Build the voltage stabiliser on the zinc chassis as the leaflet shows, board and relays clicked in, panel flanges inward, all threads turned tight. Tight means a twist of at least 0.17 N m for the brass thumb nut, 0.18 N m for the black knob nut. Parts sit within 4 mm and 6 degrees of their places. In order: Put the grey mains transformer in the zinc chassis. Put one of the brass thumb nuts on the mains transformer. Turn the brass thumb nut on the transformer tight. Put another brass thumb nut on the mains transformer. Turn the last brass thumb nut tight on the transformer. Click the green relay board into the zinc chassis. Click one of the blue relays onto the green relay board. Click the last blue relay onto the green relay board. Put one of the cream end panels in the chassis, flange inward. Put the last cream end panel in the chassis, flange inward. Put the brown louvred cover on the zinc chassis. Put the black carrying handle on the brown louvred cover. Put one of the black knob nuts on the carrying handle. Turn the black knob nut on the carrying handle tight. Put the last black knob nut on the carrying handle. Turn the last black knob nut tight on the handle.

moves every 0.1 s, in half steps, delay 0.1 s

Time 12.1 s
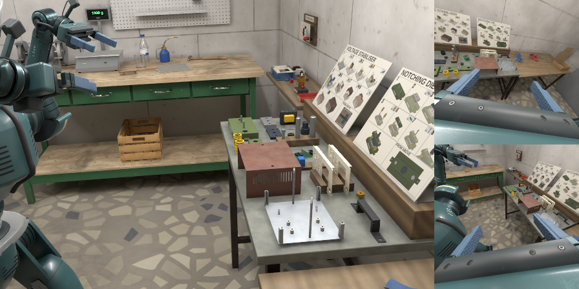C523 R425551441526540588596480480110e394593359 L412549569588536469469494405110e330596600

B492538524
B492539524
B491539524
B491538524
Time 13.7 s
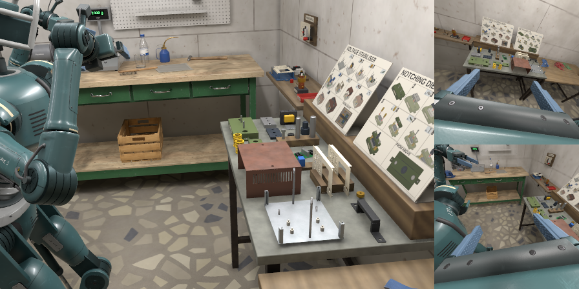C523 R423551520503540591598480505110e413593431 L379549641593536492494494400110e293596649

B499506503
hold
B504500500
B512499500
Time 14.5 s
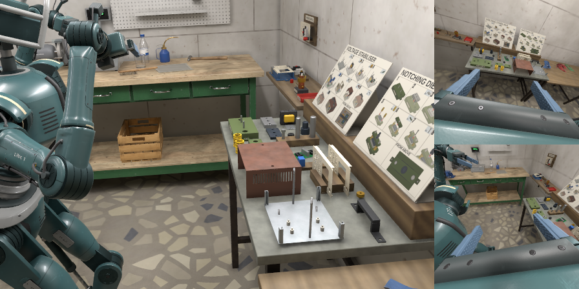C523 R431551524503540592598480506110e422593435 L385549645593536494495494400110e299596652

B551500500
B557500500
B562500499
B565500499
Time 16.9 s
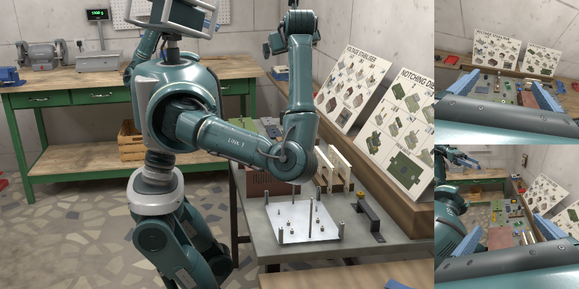C523 R544551532503540592598480506110e534593443 L499549653593536493495494400110e413596660

R515530474490516502500 L522530518501500507460
R527552455482528504500 L540550532502498514460
R538570439477540506500 L555568546502498519460
R542582427472546506500 L565580553503498521460
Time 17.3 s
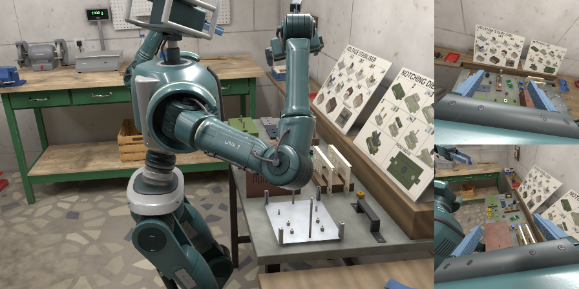C523 R547556528510545589598481498110e529594437 L502554656592540493495494400094e414596661

R542586422470548507500 L568584557503498524464
R543588421469548509500 L568586560502498526500
R544588419470550510500 L568588560502496523500
R542586418471550512500 L568588560502496523500e537474532
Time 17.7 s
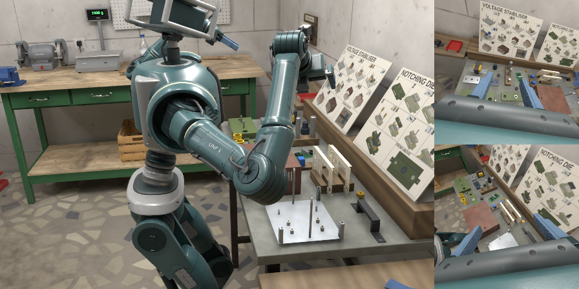C523 R557576510538565566592482465110e515594425 L518573669582557495497495400053e417592664

R537586418474548516500 L568586557503496524500
R537586418475548519500 L569584558503496524500
R536584420477548520500 L568584560503498524500
R535586419479550523500 L569586562502498526500
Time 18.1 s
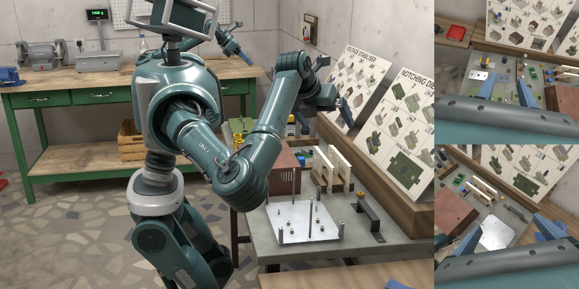C523 R565592495548578539578482440110e506593421 L531590680572569498500496400044e427585672

R532584420479550523500 L570586560501496525500
R530580423480548521500 L569586558502496523500
R527572429483544520500 L568584560503496524500
R519556445487534516500 L568584560503496524500
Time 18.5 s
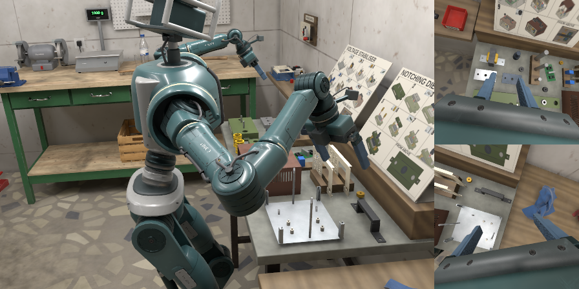C523 R573613475542591506551482416110e506596421 L548611694556583499502497400044e445582680

R513536466490520511500 L568586555503496521500
R505516485495510504500 L562588545503498517500
L555588533503498513500e582516502
L544580520501498507500e561512500
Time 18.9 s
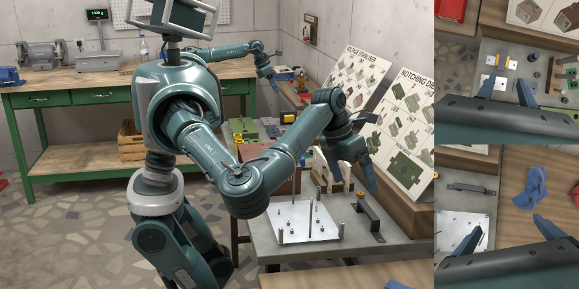C523 R576621467533594492537480409110e508598422 L561627704543590501504499400044e467585683

L534570508e544510498
L522548505
R500500500 L514526503
hold
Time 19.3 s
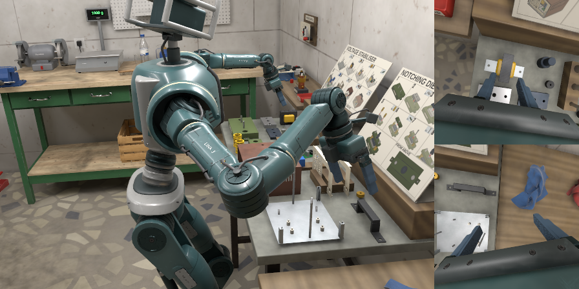C523 R576621467533594492537480409110e508597422 L570645708539592502505500400044e477587682

L503502499
L500500500
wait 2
L508508502
L515520501502498501500
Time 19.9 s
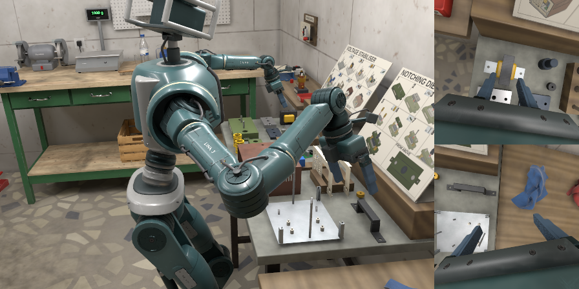C523 R576621467533594492537480409110e508597422 L570646708539592502505500400044e478588682

L520534501
L519540503
L515534501
L509522500
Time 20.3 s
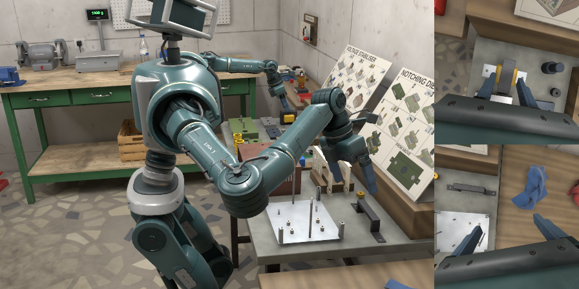C523 R576621467533594492537480409110e508597422 L574653709538592503506501400044e483590681

L504510500
hold
hold
L500500500500500500474
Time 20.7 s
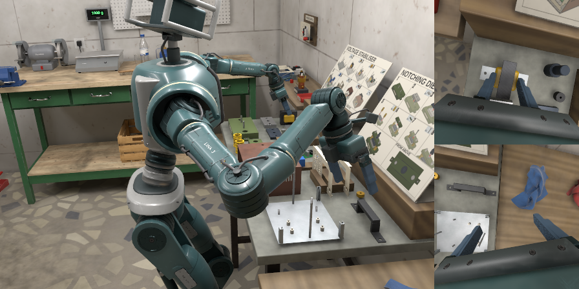C523 R576621467533594492537480409110e508597422 L575656709539592503506501400044e485591681

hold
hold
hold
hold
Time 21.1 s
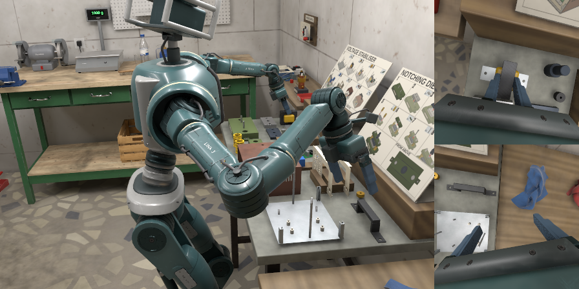C523 R576621467533594492537480409110e508597422 L575656709539592503506501400028e485591681

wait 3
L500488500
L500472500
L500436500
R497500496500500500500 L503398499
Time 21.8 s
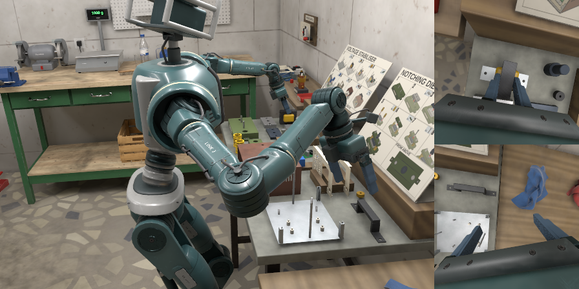C523 R577621467533594492537480409110e508597422 L575655709537593503506501400028e485591681

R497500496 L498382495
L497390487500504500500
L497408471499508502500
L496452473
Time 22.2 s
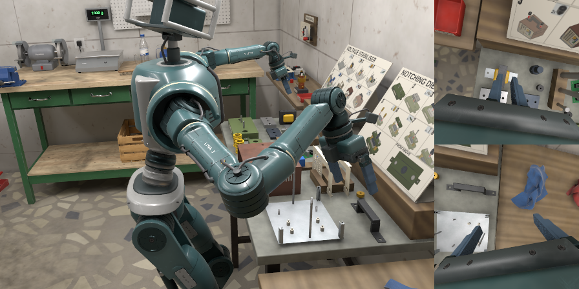C523 R576621467533594492537480409110e508597422 L575631707539592502505500400018e483586682

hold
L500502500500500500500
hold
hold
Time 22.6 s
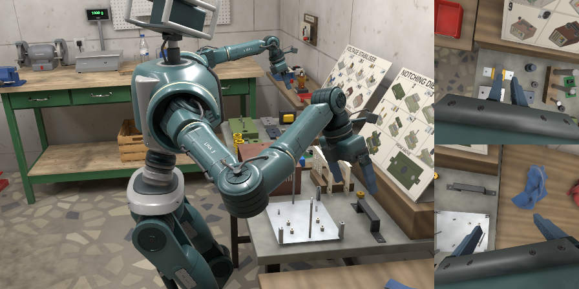C523 R576621467533594492537480409110e508597422 L575625704538592501503500400018e482585682

L489508503500498500526
L478518511
L469534518500496500500
L468550519500494500500
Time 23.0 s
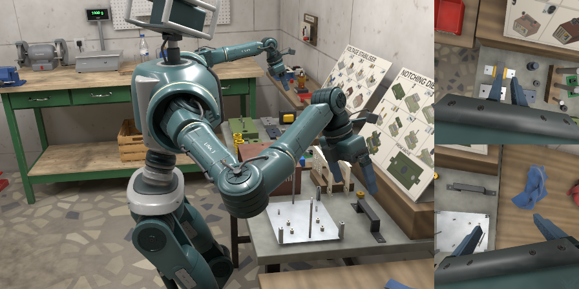C523 R576621467533594492537480409110e508597422 L572627705538592502503500400018e480585682

L483562516500494500500
L501566512
L512560506
L518550505
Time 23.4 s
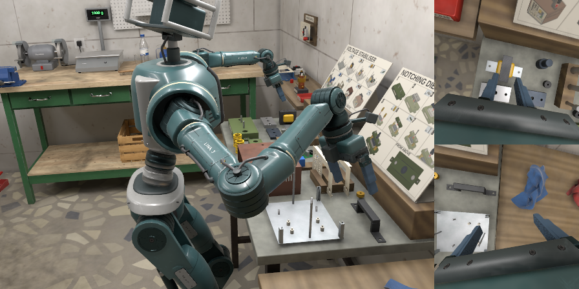C523 R576621467533594492537480409110e508597422 L569641709538592503507501400039e476587683

L515532501
L509518500
hold
L500502500
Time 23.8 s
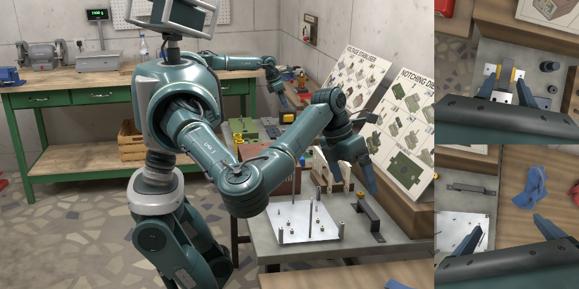C523 R576621467533594492537480409110e508597422 L572647709538592503507501400044e480589682

hold
hold
L504518502
L508534502498498499500
L513538502
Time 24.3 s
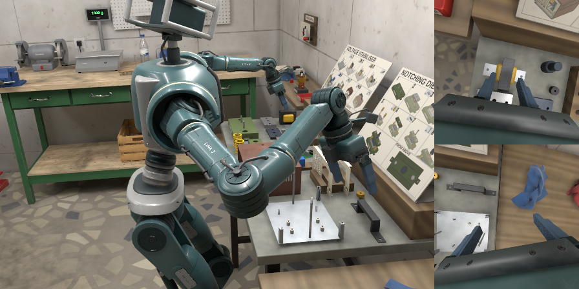C523 R576621467533594492537480409110e508597422 L572649709539592503507501400044e480589682

L513530502500500500500
L506518501
hold
hold
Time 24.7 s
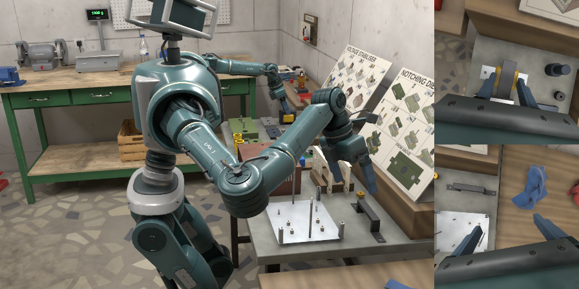C523 R576621467533594492537480409110e508597422 L574655710538592503508500400044e484591681

L500500500500500500474
hold
hold
hold
